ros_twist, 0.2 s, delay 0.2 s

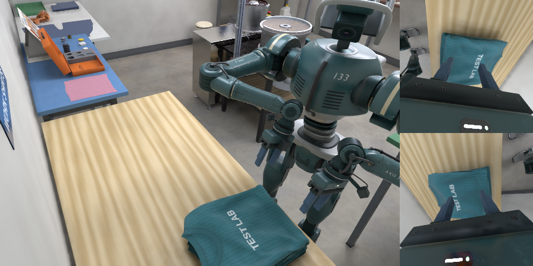R 339 -13 1042, 33 -8 -94, -91 23 -34, 60. L 394 200 1042, 34 -9 -93, 91 -23 36, 60. Base. Camera 1030 381 1751, -54 -57 -61, -74 67 2

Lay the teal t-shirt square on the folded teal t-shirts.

right_twist: {linear: {x: 0.056, y: -0.011, z: 0.076}, angular: {x: 0.00, y: 0.00, z: 0.00}}
right_gripper: {position: 0.060}
left_twist: {linear: {x: 0.059, y: -0.013, z: 0.070}, angular: {x: 0.00, y: 0.00, z: 0.00}}
left_gripper: {position: 0.060}
cmd_vel: {linear: {x: 0.000, y: 0.000}, angular: {z: 0.00}}
